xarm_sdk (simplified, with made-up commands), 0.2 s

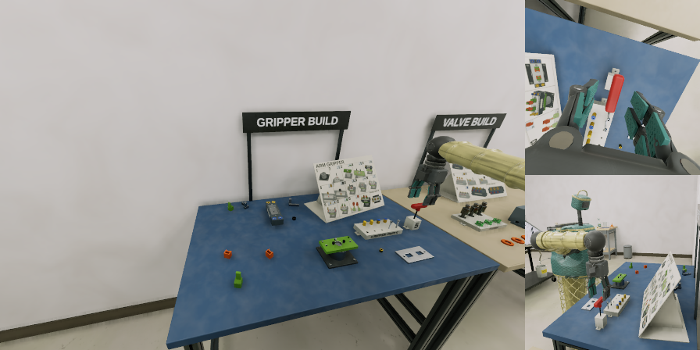R 803 -737 160, -1 0 -100, -99 -13 1, 56. Base. Camera 143 -6 560, 92 -3 -39, -3 -100 0
arm.set_servo_cartesian([802.6, -737.2, 160.0, 179.5, 0.0, -82.5])
arm.set_gripper_position(428)
base.move(0.0, 0.0, 0.0)

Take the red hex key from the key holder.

arm.set_servo_cartesian([802.5, -737.5, 159.5, 179.5, 0.1, -82.5])
